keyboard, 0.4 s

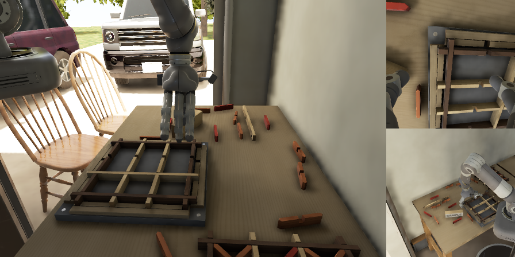R -41 304 635, -1 99 -16, -5 -16 -99, 130, tips 0 -79 176, 30 120 161, 0 74 178, -30 125 157. Base. Camera 396, -1 44 90, 100 3 0

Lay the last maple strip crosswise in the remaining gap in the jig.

> d38 r3 w42 i1 q13 x28 thumb 0 7 1 middle 0 -14 1
